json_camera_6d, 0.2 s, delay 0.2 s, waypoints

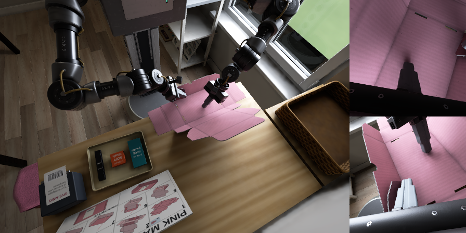R 44 -109 806, 67 20 72, 19 89 -42, 0. L 155 -58 817, -44 64 63, -58 -74 34, 0. Base. Camera 720, 4 -44 -90
{"right": {"position": [0.044, -0.109, 0.806], "rotation": [0.722, -0.417, -0.552, 0.189, 0.887, -0.422], "gripper": 0.000}, "left": {"position": [0.155, -0.058, 0.817], "rotation": [-0.683, 0.220, -0.696, -0.584, -0.738, 0.339], "gripper": 0.000}, "base": [0.000, 0.000, 0.000]}

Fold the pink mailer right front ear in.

{"right": {"position": [-0.013, -0.055, 0.779], "rotation": [0.681, -0.356, -0.641, 0.061, 0.899, -0.435], "gripper": 0.000}, "left": {"position": [0.154, -0.056, 0.825], "rotation": [-0.682, 0.230, -0.694, -0.587, -0.738, 0.332], "gripper": 0.000}, "base": [0.000, 0.000, 0.000]}
